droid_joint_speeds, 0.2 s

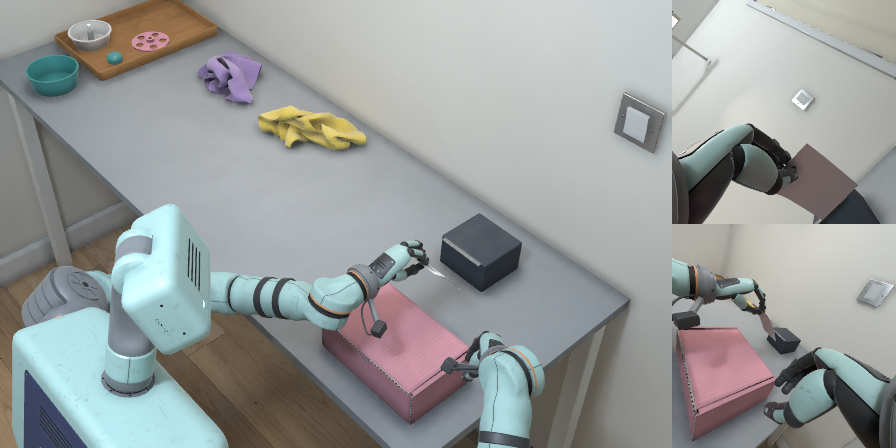R joints 53 51 -11 103 101 -89 44, 579 -179 924, -7 39 -92, 88 45 13, 22, tips 13 22 104, 18 56 106, 3 56 105. L joints 64 25 -45 100 -6 -82 92, 669 24 950, 82 -2 -57, -57 1 -82, 0, tips 13 -35 103, 17 -44 104, 3 -45 104. Torso joints 151. Base. Camera -198 -749 2070, 49 57 -67, 76 -66 0

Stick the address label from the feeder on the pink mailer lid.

[0.00, 0.00, 0.00, -0.01, 0.00, 0.00, -0.01, 0.73, 0.000, 0.000, 0.000, 0.000, 0.000, 0.000, 0.000, 0.000, 0.000, -0.34, -0.21, -0.21, 0.56, -0.36, -0.56, 0.10, 1.00, 0.000, 0.000, 0.000, 0.000, 0.000, 0.000, 0.000, 0.000, 0.000, 0.000, 0.000, 0.000, 0.00]
